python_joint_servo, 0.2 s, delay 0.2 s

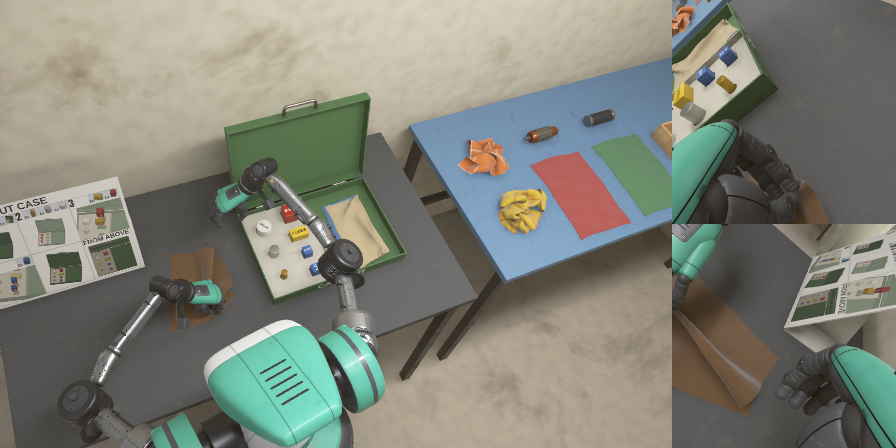R joints 88 31 -59 50 -80 86 119, 634 -191 150, 0 0 -100, 20 98 0, 47, tips 15 16 124, 21 78 125, 4 77 126, -12 78 122, -28 80 109. L joints 76 30 -76 93 97 -65 -43, 451 -32 36, -1 0 -100, 17 99 -1, 0, tips 15 -45 122, 21 -58 126, 4 -55 124, -12 -52 121, -28 -54 109. Torso joints 240. Base. Camera -244 205 1637, 40 -37 -83, -53 -84 12
right.servo_j([1.530, 0.540, -1.032, 0.879, -1.401, 1.507, 2.069])
right.gripper.move(0.047)
right.move_thumb(0.015, 0.016, 0.124)
right.move_index(0.021, 0.078, 0.125)
right.move_middle(0.004, 0.077, 0.126)
right.move_ring(-0.012, 0.078, 0.122)
right.move_little(-0.028, 0.080, 0.109)
left.servo_j([1.332, 0.521, -1.330, 1.631, 1.691, -1.142, -0.759])
left.gripper.move(0.000)
left.move_thumb(0.015, -0.045, 0.122)
left.move_index(0.021, -0.058, 0.126)
left.move_middle(0.004, -0.055, 0.124)
left.move_ring(-0.012, -0.052, 0.121)
left.move_little(-0.028, -0.054, 0.109)
torso.move(0.240)
base.move(0.000, 0.000, 0.000)

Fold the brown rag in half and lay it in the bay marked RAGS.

right.gripper.move(0.046)
right.move_index(0.021, 0.077, 0.125)
right.move_middle(0.004, 0.077, 0.125)
right.move_ring(-0.012, 0.077, 0.122)
right.move_little(-0.028, 0.081, 0.109)
left.servo_j([1.334, 0.523, -1.334, 1.641, 1.684, -1.146, -0.746])
left.move_thumb(0.017, -0.054, 0.119)
left.move_index(0.020, -0.048, 0.122)
left.move_middle(0.005, -0.054, 0.123)
